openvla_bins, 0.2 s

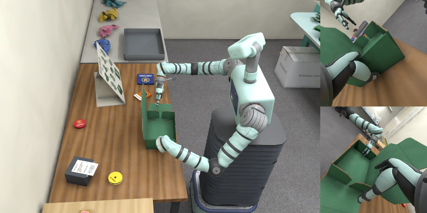R -6 -35 1818, -8 84 53, -22 51 -83, 61, tips 12 -10 103, 13 89 104, 5 37 62. L 3 236 1692, -8 67 74, 17 74 -65, 5, tips 11 -33 103, 19 -48 106, 4 -53 104. Base. Camera 1292, 4 -76 -65

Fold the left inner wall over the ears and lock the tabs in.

127 120 146 129 135 134 145 128 137 126 128 119 126 128 128 128 127 121 125 128 128 128 0 126 135 130 129 120 131 128 128 128 128 128 128
